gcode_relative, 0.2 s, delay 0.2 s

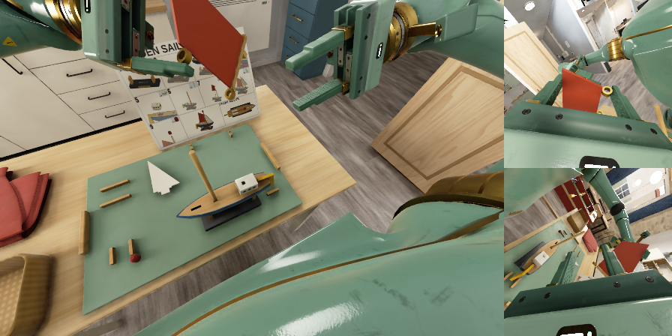R 343 -193 349, 1 97 -26, 27 24 93, 50. L 429 -69 410, -64 -77 0, -55 45 -70, 86. Base. Camera 167 -31 488, 48 -24 -84, -44 -90 0

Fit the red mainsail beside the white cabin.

T2 G91 G1 X-19.3 Y7.9 Z-1.0 A8.1 B-1.4 C-9.7 S75.8
